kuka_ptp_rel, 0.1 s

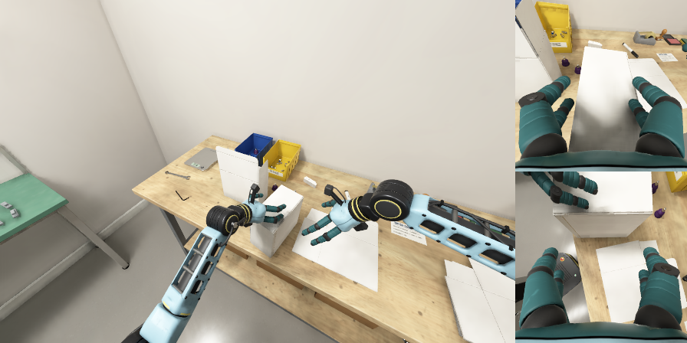R joints 50 72 -59 123 77 -59 88, 460 -197 247, 33 39 -86, 77 -64 1, 112, tips 19 -67 131, 19 66 131, -19 66 131, -19 -66 132. L joints 12 -1 -25 101 -157 54 -101, 551 -47 216, 62 -61 -49, -63 -76 14, 84, tips 19 50 131, 19 -50 131, -19 -50 131, -19 51 131. Torso joints 899. Base. Head 0 40. Camera 136 -3 724, 77 0 -64, 0 -100 0

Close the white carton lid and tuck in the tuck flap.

R: PTP_REL {A1 -0.03, A2 0.10, A3 0.01, A4 0.03, A5 0.06, A6 0.07, A7 -0.06}
L: PTP_REL {A1 -0.02, A2 -0.04, A3 -0.04, A4 0.02, A5 -0.08, A6 0.01, A7 0.03}
